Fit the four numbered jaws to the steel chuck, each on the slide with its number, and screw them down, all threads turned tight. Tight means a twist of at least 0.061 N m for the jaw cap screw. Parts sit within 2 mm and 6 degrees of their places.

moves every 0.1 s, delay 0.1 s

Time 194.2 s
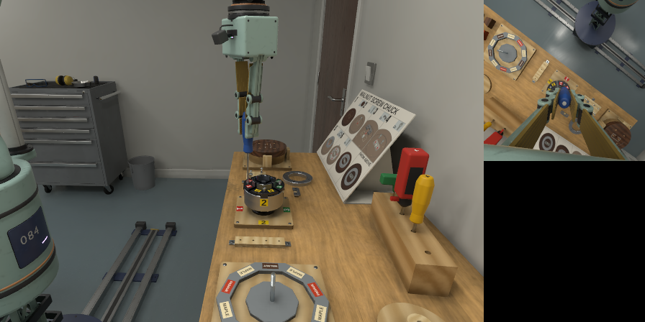C522 R503550428500600500464500593025e410393423

R500501500500514500500
R500501500500507500500
R500501500500503500500
hold
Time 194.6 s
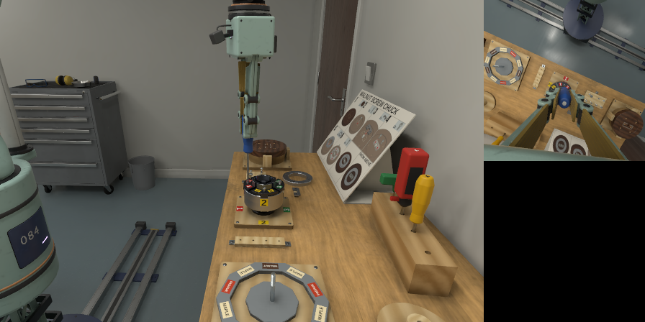C522 R503550428500600500477500597025e410393423

hold
R501501500500493500500
R501500500500486500500
R500497500500478500500
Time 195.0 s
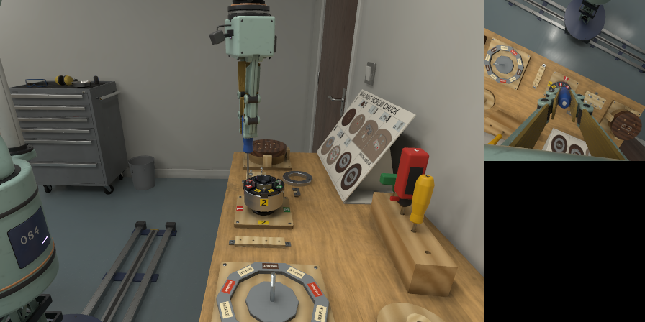C522 R503550428500600500468500595025e410393423

R500494500500473500500
R500489500500476500500
R501487499500479500500
R502491498500474500500
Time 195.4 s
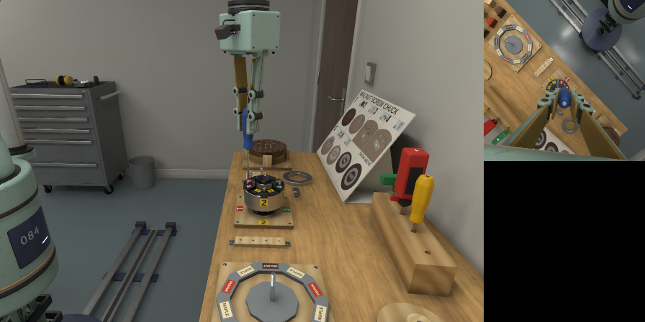C522 R503546428500600500436500577025e407392422

R503496498500466500500
R503499498500462500500
R502498497499462500500
R502498497499462500500
